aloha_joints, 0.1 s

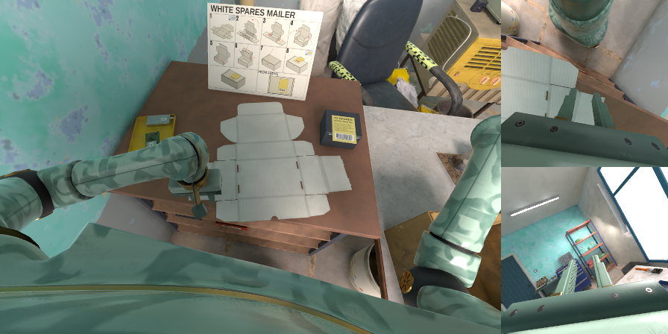R joints 25 8 12 108 39 111 32, 334 -524 403, -40 -88 24, -89 32 -32, 30. L joints 30 45 -57 129 89 -124 128, 294 187 83, 0 0 -100, -29 96 0, 30. Torso joints 391. Base. Head 13 59. Camera 114 16 612, 50 12 -86, 23 -97 0
[0.519, 0.780, -0.999, 2.258, 1.555, -2.171, 2.228, 0.27, 0.434, 0.143, 0.207, 1.888, 0.682, 1.943, 0.553, 0.27, 0.391, 0.000, 0.000, 0.000, 0.235, 1.032]

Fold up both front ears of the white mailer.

[0.519, 0.780, -0.999, 2.259, 1.555, -2.172, 2.229, 0.27, 0.241, 0.278, -0.017, 1.873, 0.657, 1.728, 0.550, 0.27, 0.391, 0.000, 0.000, 0.000, 0.234, 1.032]
